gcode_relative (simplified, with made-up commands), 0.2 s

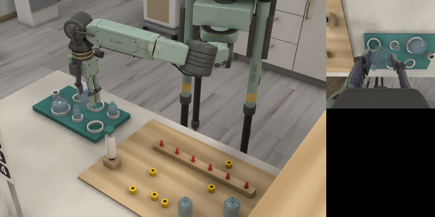R 579 -363 138, 0 0 -100, -34 -94 0, 50. Camera 1576 190 883, -78 -23 -58, -28 96 0

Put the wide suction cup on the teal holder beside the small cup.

G91 G1 X-44.9 Y-11.9 Z-6.6 A0.0 B0.0 C0.0 S40.6
